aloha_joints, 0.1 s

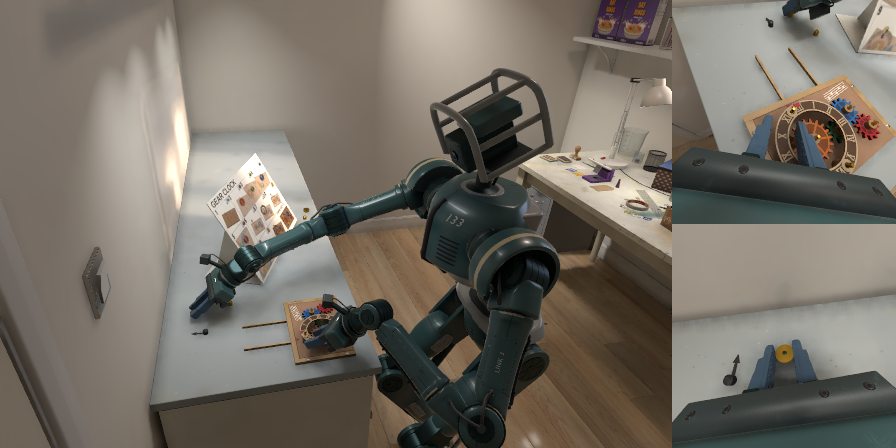R joints 66 13 -64 48 -145 44 33, 756 -127 19, 75 10 -66, 14 -99 1, 23. L joints 31 38 -48 126 -149 67 26, 457 67 42, 59 -46 -66, -61 -79 -1, 32. Torso joints 320. Base. Camera 595 893 836, -19 -85 -49, -98 21 2
[0.539, 0.668, -0.835, 2.199, -2.594, 1.167, 0.449, 0.29, 1.148, 0.230, -1.121, 0.837, -2.529, 0.768, 0.567, 0.21, 0.320, 0.000, 0.000, 0.000]

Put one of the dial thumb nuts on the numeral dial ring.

[0.541, 0.673, -0.830, 2.210, -2.587, 1.175, 0.452, 0.29, 1.152, 0.234, -1.120, 0.849, -2.527, 0.779, 0.568, 0.00, 0.320, 0.000, 0.000, 0.000]
